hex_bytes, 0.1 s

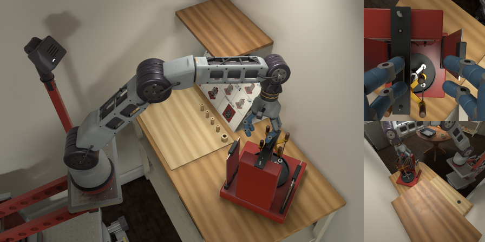R 220 1064 825, -12 96 -24, -90 0 44, 48, tips 18 -32 147, 18 32 146, -18 32 146, -18 -32 147. Base. Camera 1421, -4 77 64, 100 5 0

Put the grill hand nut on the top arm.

78390A8497FE7CF7AE9DF800800800800800800800800800800800800800800800
